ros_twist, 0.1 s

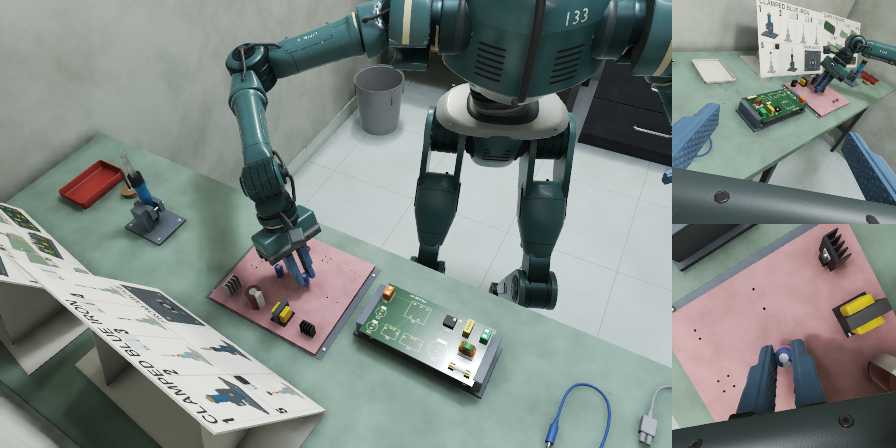R 468 -361 828, 19 25 -95, 80 -60 1, 15. L 424 218 1039, 37 -90 -24, -91 -40 10, 110. Base. Camera 970 -136 1562, -64 -19 -74, -20 98 -8

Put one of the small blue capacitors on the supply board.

right_twist: {linear: {x: 0.034, y: 0.053, z: 0.097}, angular: {x: 0.00, y: 0.00, z: -0.87}}
right_gripper: {position: 0.000}
left_twist: {linear: {x: 0.000, y: 0.000, z: 0.000}, angular: {x: 0.00, y: 0.00, z: 0.00}}
left_gripper: {position: 0.110}
cmd_vel: {linear: {x: 0.000, y: 0.000}, angular: {z: 0.00}}
